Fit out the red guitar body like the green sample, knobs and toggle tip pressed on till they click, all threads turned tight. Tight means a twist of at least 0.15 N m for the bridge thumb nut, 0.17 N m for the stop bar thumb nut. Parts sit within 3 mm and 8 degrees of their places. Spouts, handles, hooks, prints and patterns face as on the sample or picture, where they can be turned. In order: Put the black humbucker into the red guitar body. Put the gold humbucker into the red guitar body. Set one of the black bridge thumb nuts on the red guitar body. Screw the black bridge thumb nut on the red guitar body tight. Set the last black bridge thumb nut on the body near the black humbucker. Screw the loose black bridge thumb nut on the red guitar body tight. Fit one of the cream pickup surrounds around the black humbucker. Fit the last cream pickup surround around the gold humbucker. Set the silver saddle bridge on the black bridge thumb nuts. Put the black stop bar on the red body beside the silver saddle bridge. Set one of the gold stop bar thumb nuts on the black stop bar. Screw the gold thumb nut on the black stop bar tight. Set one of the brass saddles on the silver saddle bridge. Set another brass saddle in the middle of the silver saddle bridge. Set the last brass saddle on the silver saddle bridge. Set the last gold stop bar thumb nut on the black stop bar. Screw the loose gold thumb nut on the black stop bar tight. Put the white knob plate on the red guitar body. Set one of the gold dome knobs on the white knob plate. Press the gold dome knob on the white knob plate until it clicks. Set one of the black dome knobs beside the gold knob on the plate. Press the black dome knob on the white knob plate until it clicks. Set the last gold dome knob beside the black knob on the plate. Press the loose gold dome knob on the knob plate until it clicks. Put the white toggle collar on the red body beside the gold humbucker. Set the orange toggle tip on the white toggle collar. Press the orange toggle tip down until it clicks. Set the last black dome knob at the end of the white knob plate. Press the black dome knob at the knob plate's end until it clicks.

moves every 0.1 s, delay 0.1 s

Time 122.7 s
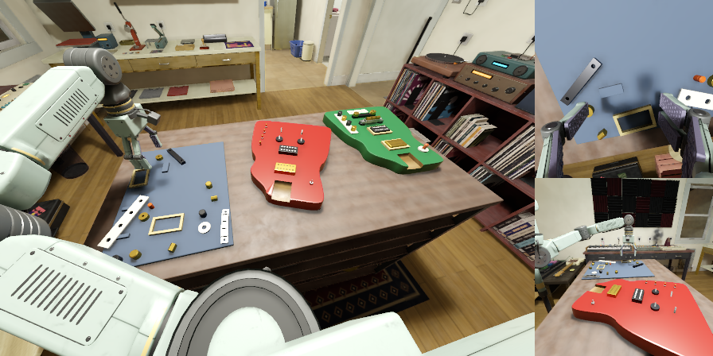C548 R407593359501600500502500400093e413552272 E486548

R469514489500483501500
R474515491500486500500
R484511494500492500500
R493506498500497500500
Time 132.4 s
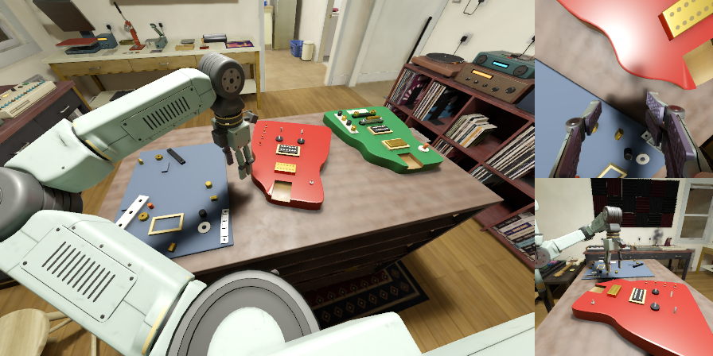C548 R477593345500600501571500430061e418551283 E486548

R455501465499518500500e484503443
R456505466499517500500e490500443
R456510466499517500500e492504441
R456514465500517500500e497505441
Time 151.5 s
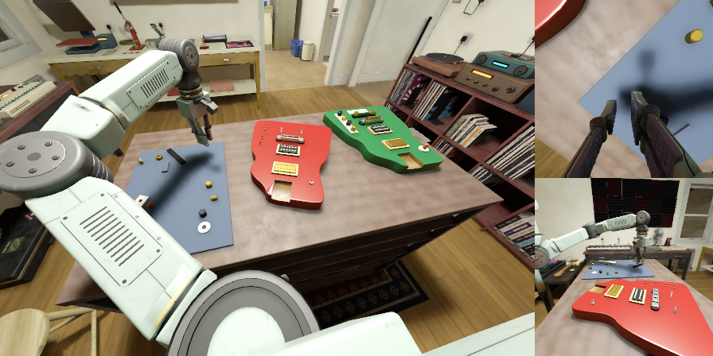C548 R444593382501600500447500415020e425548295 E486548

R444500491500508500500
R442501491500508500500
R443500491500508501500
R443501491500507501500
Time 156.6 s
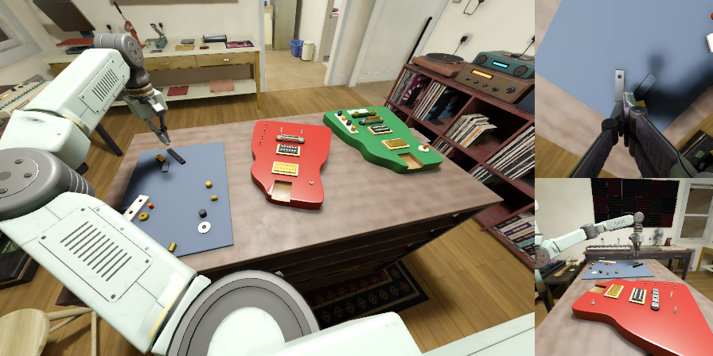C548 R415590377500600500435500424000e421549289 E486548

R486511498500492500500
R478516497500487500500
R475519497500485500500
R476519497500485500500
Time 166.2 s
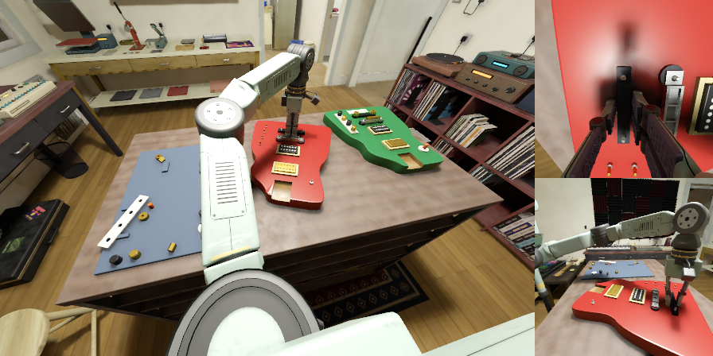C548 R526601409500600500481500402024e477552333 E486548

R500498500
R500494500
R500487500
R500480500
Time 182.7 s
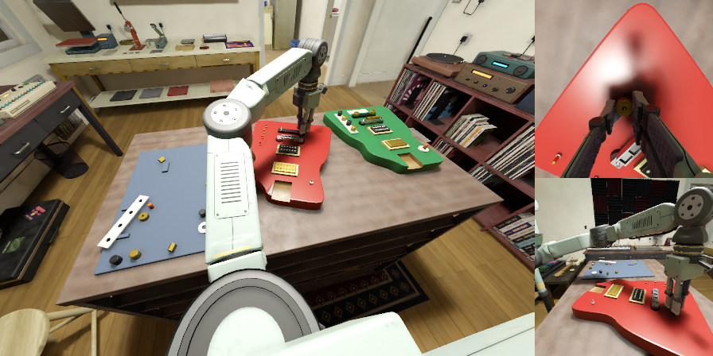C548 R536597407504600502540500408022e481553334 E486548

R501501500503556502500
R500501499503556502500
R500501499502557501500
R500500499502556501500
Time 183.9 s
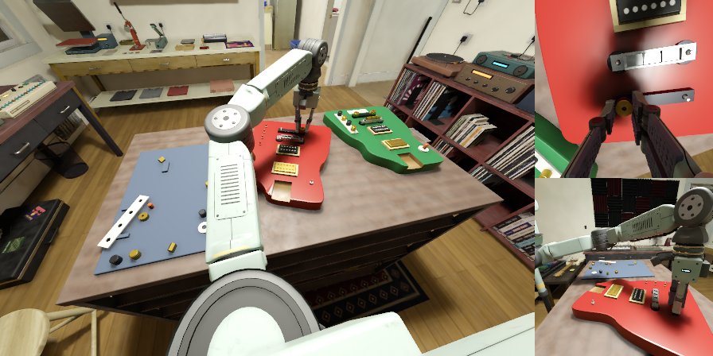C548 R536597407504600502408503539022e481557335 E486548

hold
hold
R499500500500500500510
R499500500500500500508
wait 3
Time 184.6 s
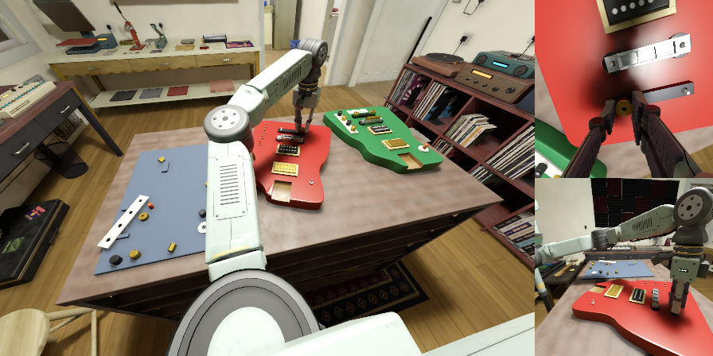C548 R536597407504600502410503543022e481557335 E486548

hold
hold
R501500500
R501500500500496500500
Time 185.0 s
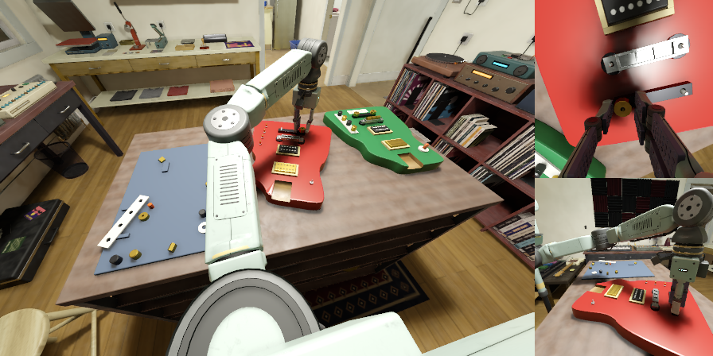C548 R536597407504600502410503543030e481557335 E486548

R501500500499477500500
R500500500498457499500
R500500500498445499500
R499500500498442499500
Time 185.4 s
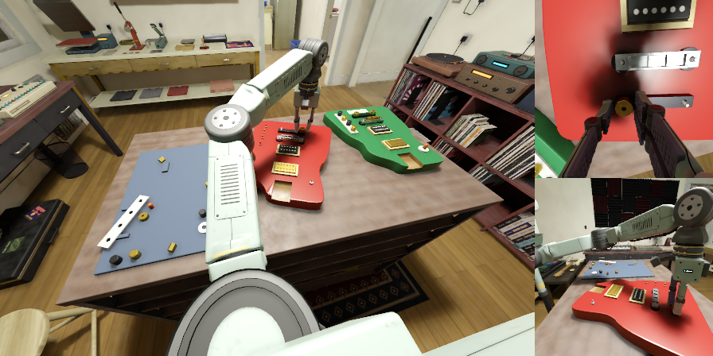C548 R536597407504600502401504514030e481556335 E486548

R500500500498443499500
R500500500498442498500
R500500500498443498500
R500500500498442499500
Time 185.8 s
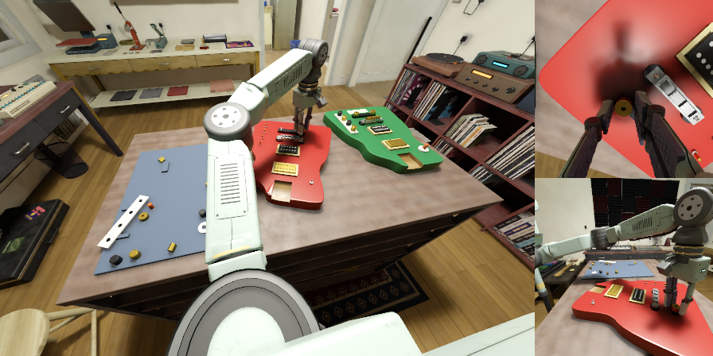C548 R536597407504600502423504437030e481555335 E486548

R500500500498443499500
R501500500498442499500
R500500500498443498500
R500500500498443498500
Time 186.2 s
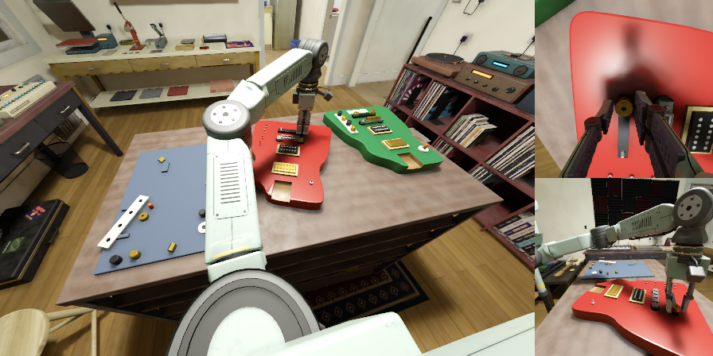C548 R536597407503600502494503400030e481554334 E486548

R500500500498443499500
R500500500498443499500
R500500500498442498500
R499500500498442498500
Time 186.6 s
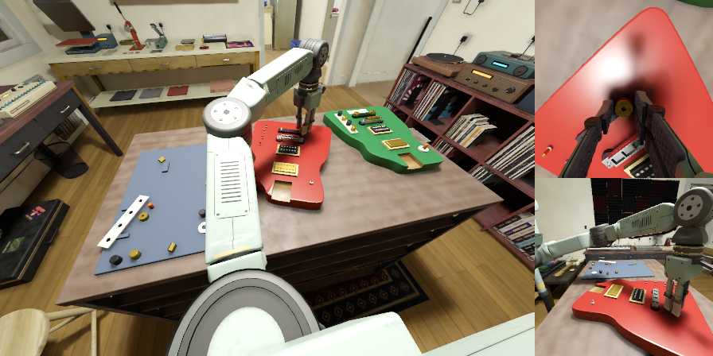C548 R536597407503600503569500427030e481552334 E486548

R500500500497443499500
R501500500497443499500
R501500500498443499500
R500499500499444499500
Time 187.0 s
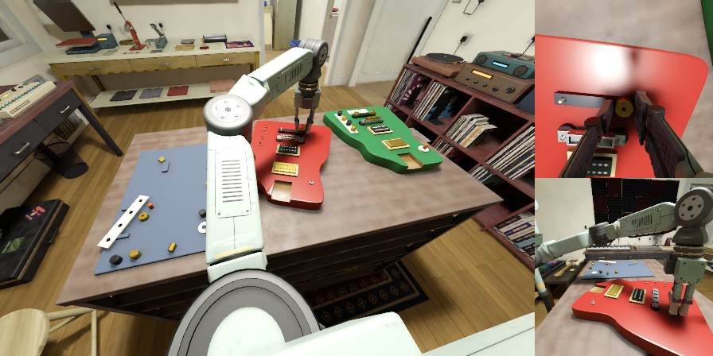C548 R536597407503600502600496502030e482551333 E486548

R499500500498442498500
R499500500498443498500
R500500500498442499500
R501500500498442499500e501498499
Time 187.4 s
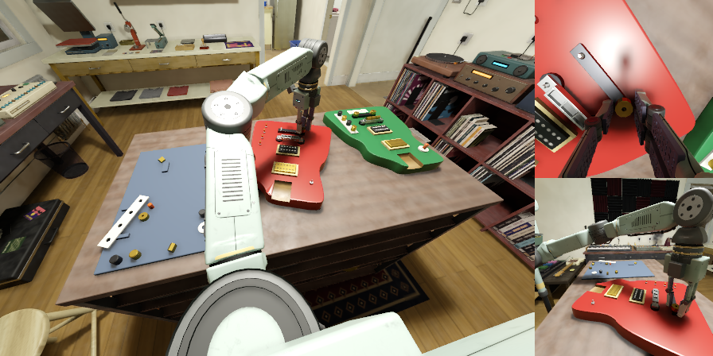C548 R536597407504600502567496574030e481549333 E486548

R501500500498443498500
R499501500497442498500
R499500500497442499500
R500500500498446499500
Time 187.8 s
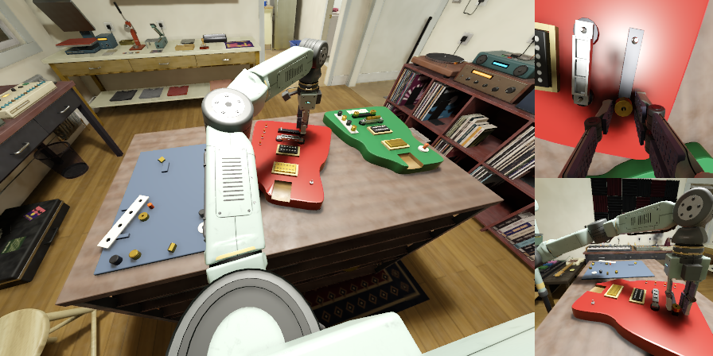C548 R536597407504600502491498600030e482548332 E486548

R501499500499465499500
hold
R500500500
R500501500500500500470
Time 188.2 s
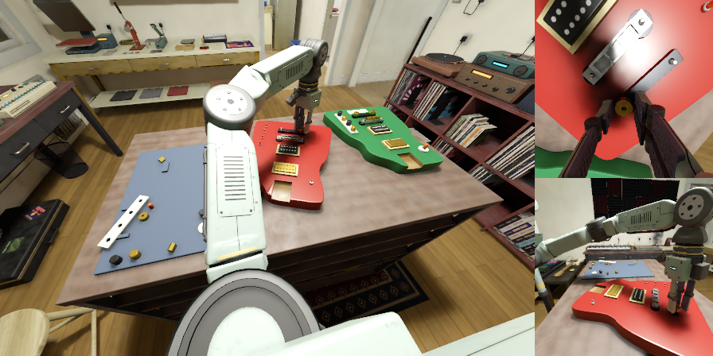C548 R536597407504600502443500582030e482546332 E486548

hold
hold
hold
hold
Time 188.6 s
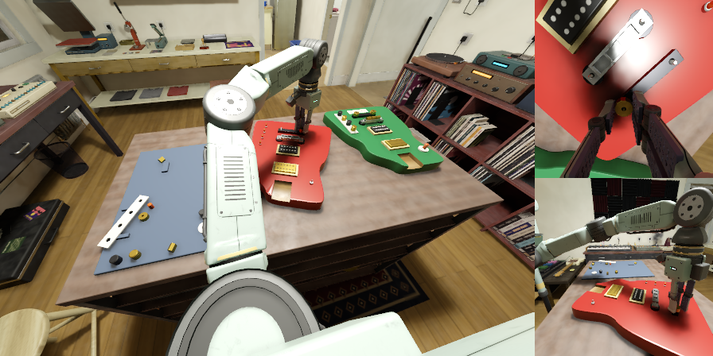C548 R536597407504600502443500582023e482546332 E486548

hold
R500500500500504500500
R500500500501523501500
R500500500502544501500
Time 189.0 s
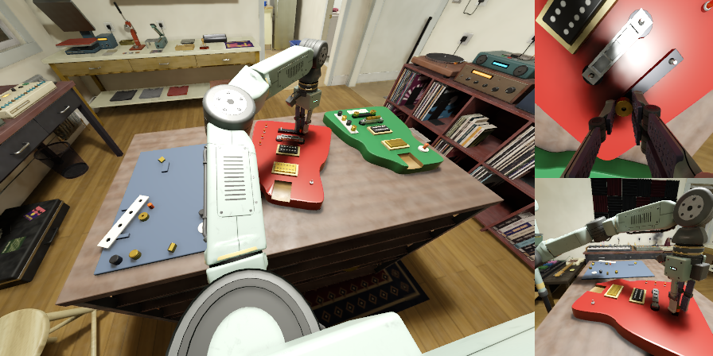C548 R536597407504600502444500583022e482546332 E486548

R500500500502555501500
R500499500503558501500
R500499500503557502500
R500499500504558501500
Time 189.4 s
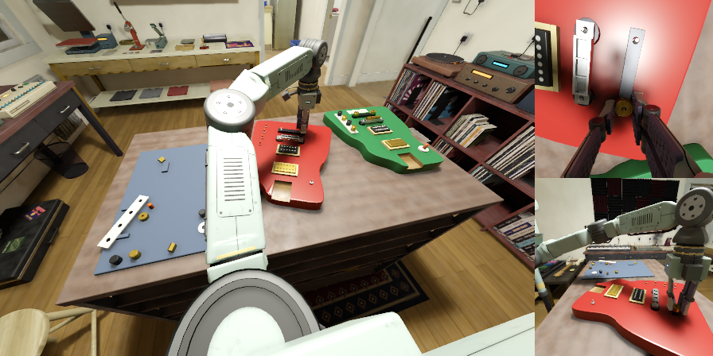C548 R536597407504600501512499599022e482548333 E486548

R500499500504558501500
R500499500503558501500
R500499500503559501500
R500499500503558501500
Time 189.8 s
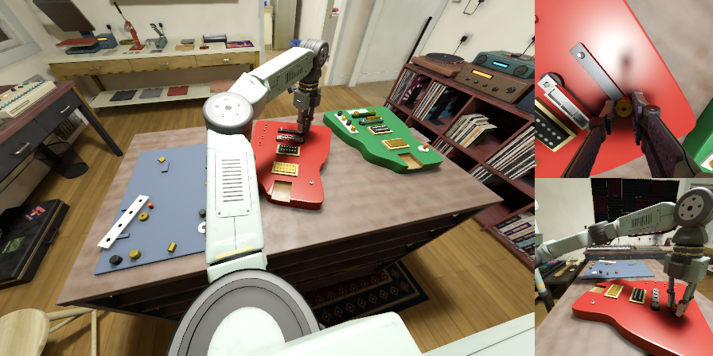C548 R536597407503600502581496558022e482550333 E486548

R500499501503558501500
R500499501502559501500
R500499501502558501500
R500499501503558501500
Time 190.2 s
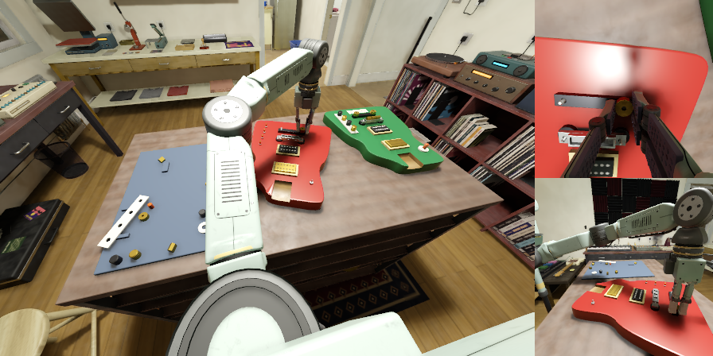C548 R536597407503600502598497479022e481552334 E486548

R500499500503558501500
R500499500503558501500
R500499500502558501500
R501499500503558502500
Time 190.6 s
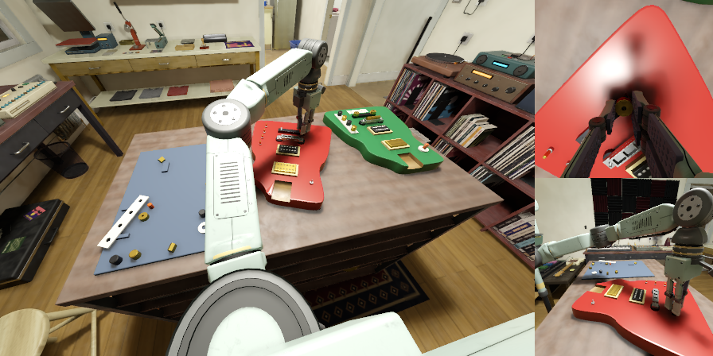C548 R536597406504600502550500414022e481554334 E486548

R501499500503558502500
R501499500503558501500
R500499500503558501500
R500499500503558501500
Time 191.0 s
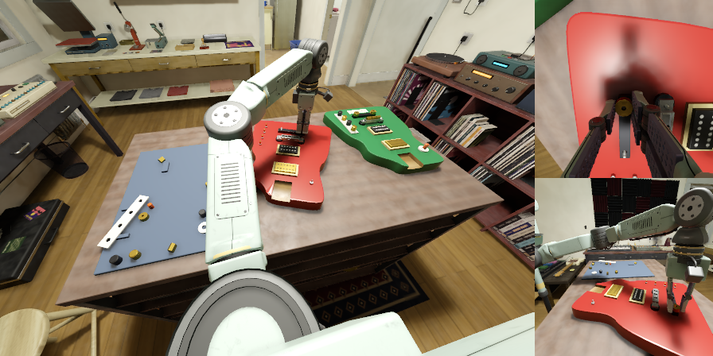C548 R536597407504600501470502405022e481555335 E486548

R500499500503559501500
R500499500503558501500
R500499499503557501500
R500499499502557501500
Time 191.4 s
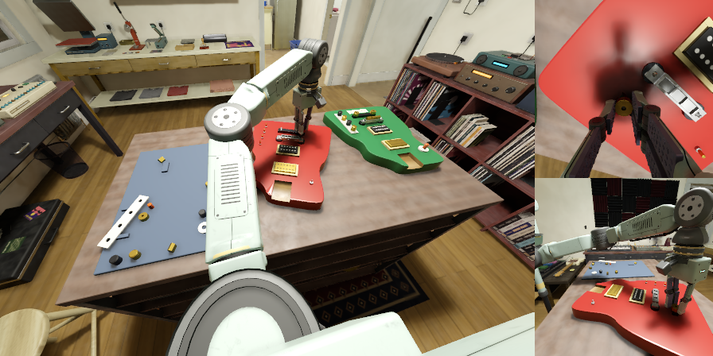C548 R536597407503600502409504459022e481556335 E486548

R500499499502559501500
R500499499502555501500
R500499499501535501500
hold
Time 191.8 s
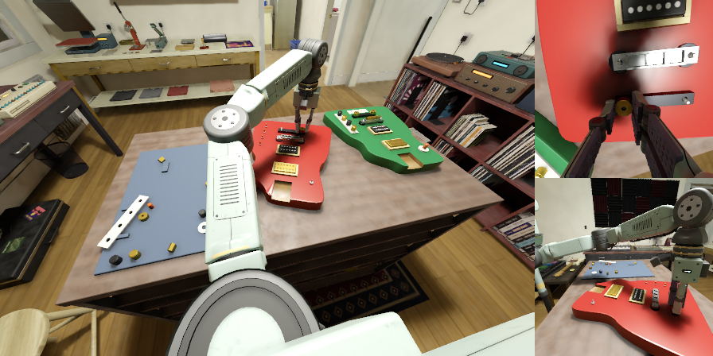C548 R536597407504600502407503537022e481557335 E486548

hold
hold
R500499500500500500510
R500499500500500500508
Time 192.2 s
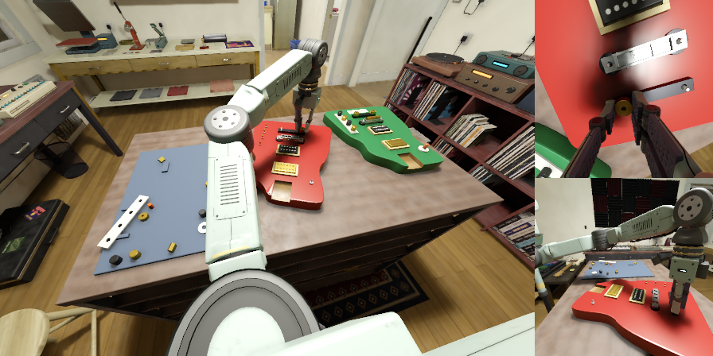C548 R536597407504600502412503548022e481557335 E486548

hold
hold
hold
hold
R499500500500487500500
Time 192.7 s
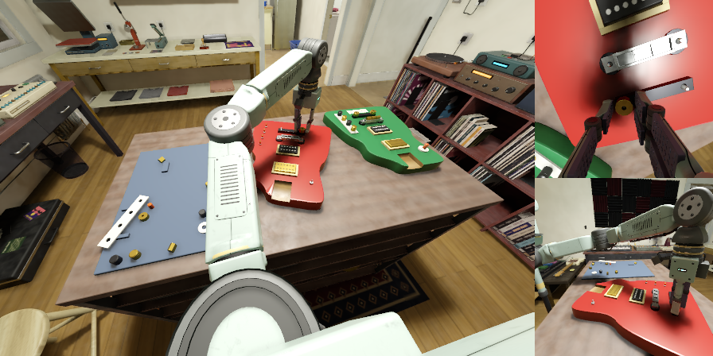C548 R536597407504600502412503548030e481557335 E486548

R500500500499466500500
R500500500498450499500
R500500500498444499500
R499501500498443499500
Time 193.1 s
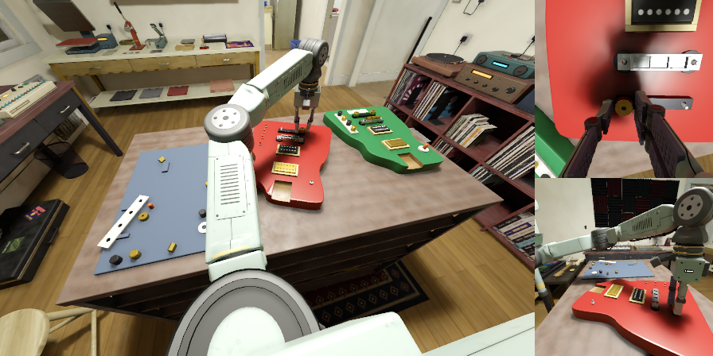C548 R536597407504600502400503509030e481556335 E486548

R500500500498443498500
R500500500498443498500
R500499500498443498500
R500500500498442499500
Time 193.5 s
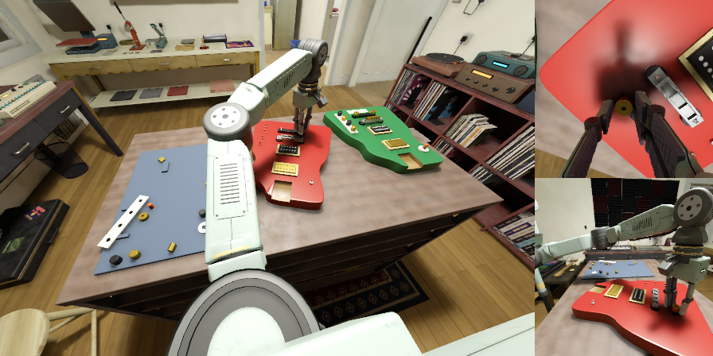C548 R536597407504600502425504434030e481555335 E486548

R500500500497442499500
R501500500498443498500
R500500500498443498500
R500500499498442499500
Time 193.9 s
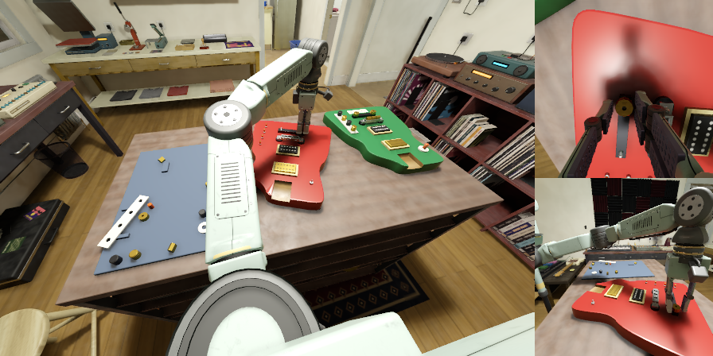C548 R536597407504600502498502400030e481554334 E486548

R500500500498442499500
R500500500498442499500
R500500500498442498500
R500500500498442498500
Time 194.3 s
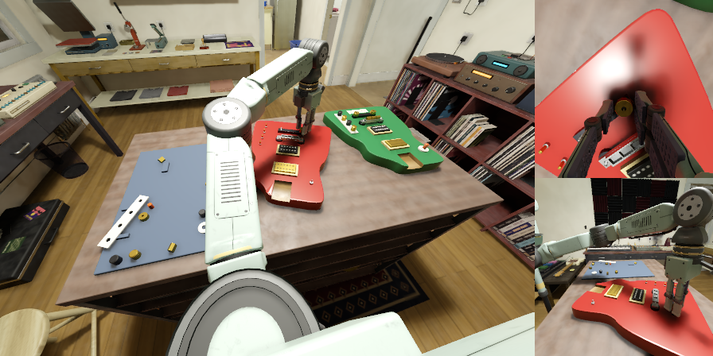C548 R536597407503600502572499431030e481552334 E486548

R500500500498443499500
R500500500497443499500
R500500500498442498500
R500500500498442498500
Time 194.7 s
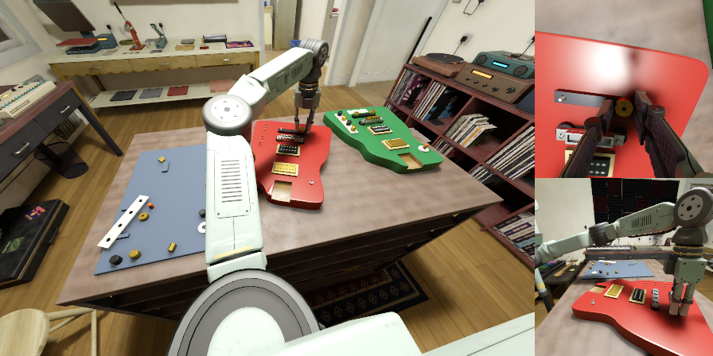C548 R536597407503600502600496506030e481551333 E486548

R500500500498444499500
R500500500498444499500
R500499500498443499500e500499499
R500499500498443498500
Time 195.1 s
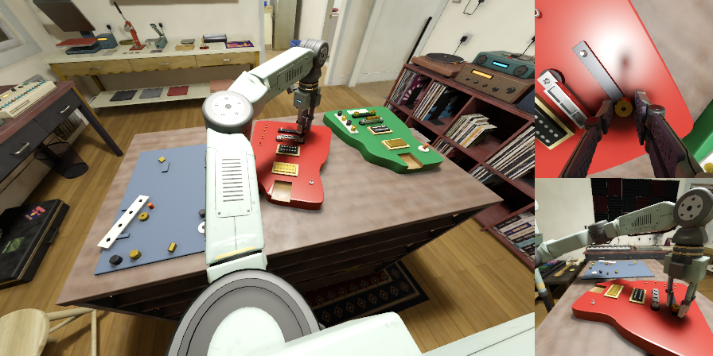C548 R536597407503600502563496577030e481549333 E486548

R500500500498443498500
R500500500498443499500
R500500500497443499500
R500500500498456499500
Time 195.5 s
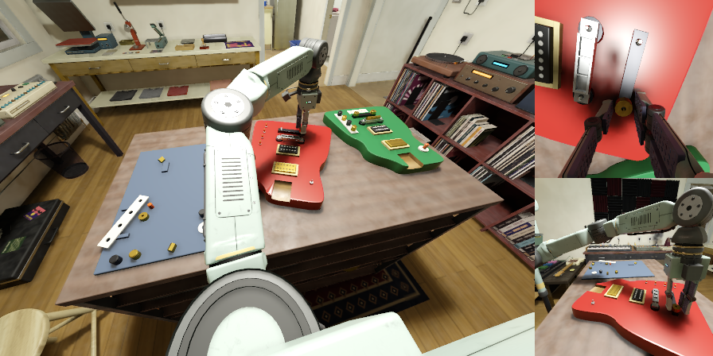C548 R536597407503600503486498599030e482548332 E486548

R500500500499476499500
hold
hold
R500500500500500500470
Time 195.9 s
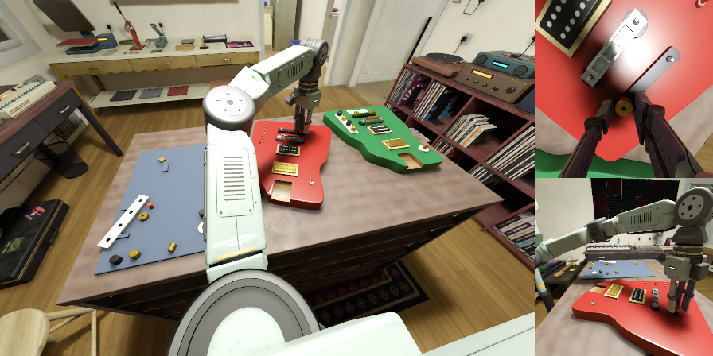C548 R536597407504600502448500585030e482547332 E486548

hold
hold
hold
hold
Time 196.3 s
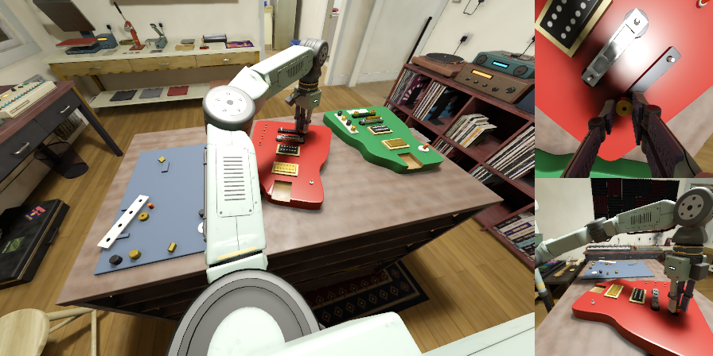C548 R536597407504600502448500585023e482547332 E486548

hold
hold
hold
R500500500501513500500
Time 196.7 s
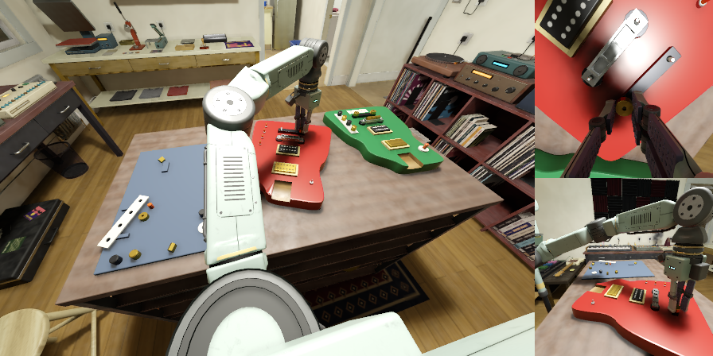C548 R536597407504600502448500585022e482547332 E486548

R500500500501534501500
R500500501502551501500
R500500501503556501500
R500500501503558501500
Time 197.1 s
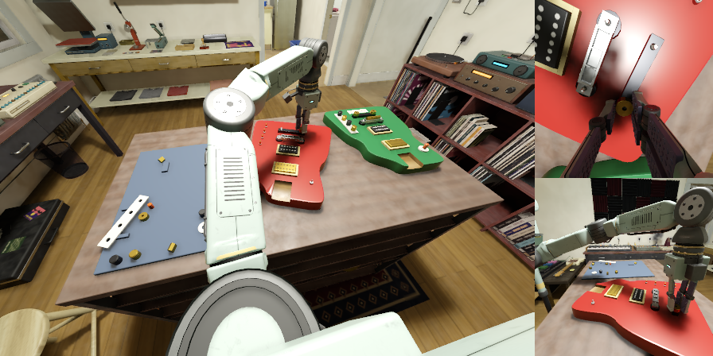C548 R536597407504600501486499599022e482548333 E486548

R500500501503557501500
R500500501504558501500
R500500500504558501500
R500500500503557501500
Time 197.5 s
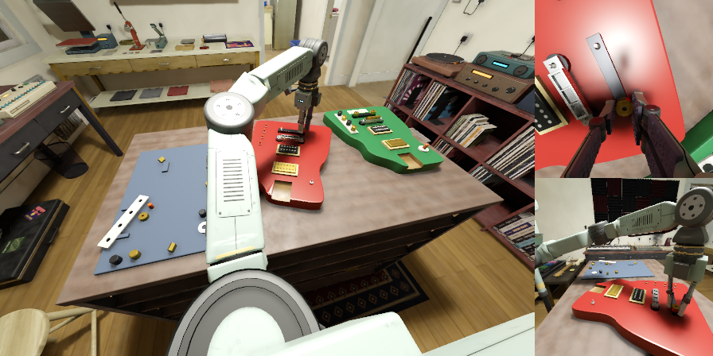C548 R536597407504600501563497577022e482550333 E486548

R501500500502558501500
R501500500502558501500
R501500500503558501500
R501500500503557501500
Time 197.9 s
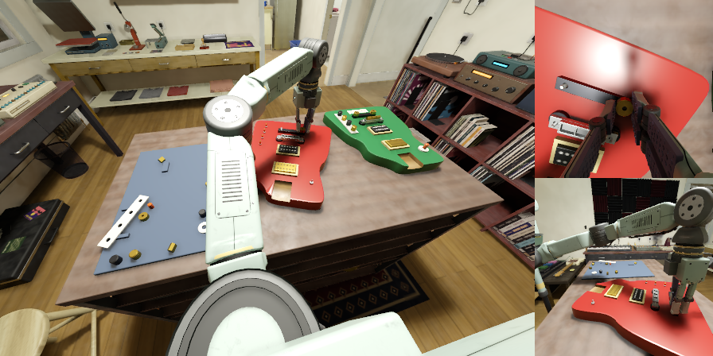C548 R536597407503600502600497506022e482552334 E486548

R500500500502557501500
R500500500502557501500
R500500500502557501500
R501500499502557502500
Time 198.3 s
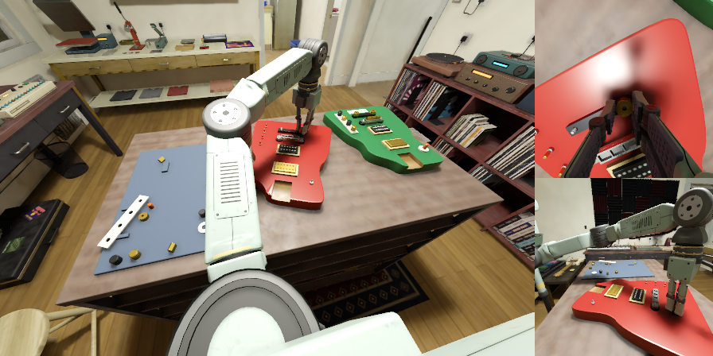C548 R536597407504600502572499431022e481553334 E486548

R501500499502558502500
R500500499503557502500
R500500499503558501500
R500500499503558501500
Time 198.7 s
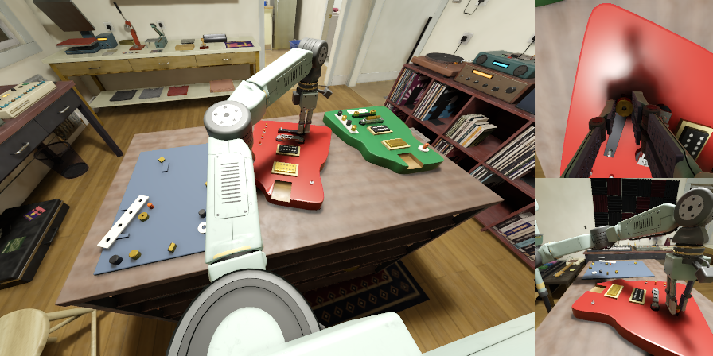C548 R536597407504600502499502400022e481555334 E486548

R500500499502558502500
R500500500502558502500
R500500500502557501500
R499500500503558501500
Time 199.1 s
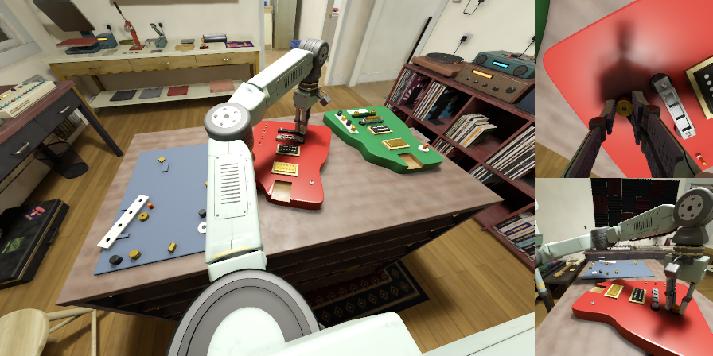C548 R536597407503600502426504433022e482556335 E486548

R499499500503557501500
R499499500503557501500
R499499500502557501500
R500499500502544501500
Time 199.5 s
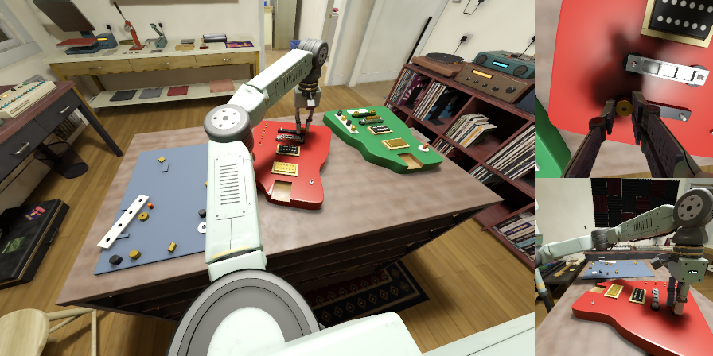C548 R536597407504600502401504510022e481557335 E486548

R500499500501524501500
hold
hold
hold
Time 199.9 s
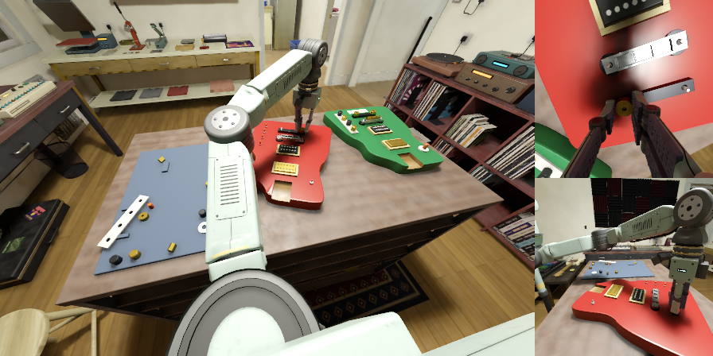C548 R536597406504600502413503548022e481557335 E486548

hold
hold
R500499501
R500498501
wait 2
R500498501501500500510
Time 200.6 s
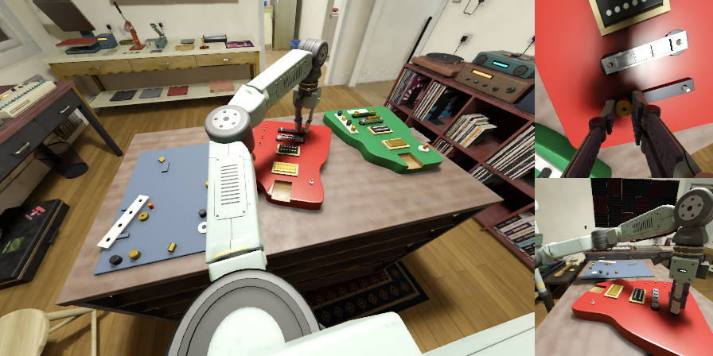C548 R536597407504600501412503548022e481557335 E486548

R500498501501500500508
hold
hold
R500501499499488500500
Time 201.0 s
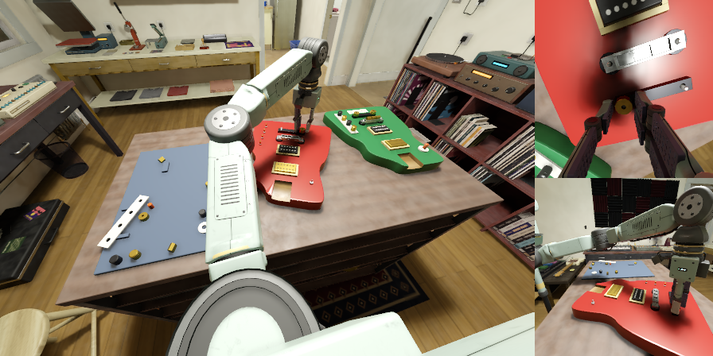C548 R536597407504600502412502548030e481557335 E486548

R500501499499466499500
R500500500498450499500
R500500500498443499500
R500500500498443499500
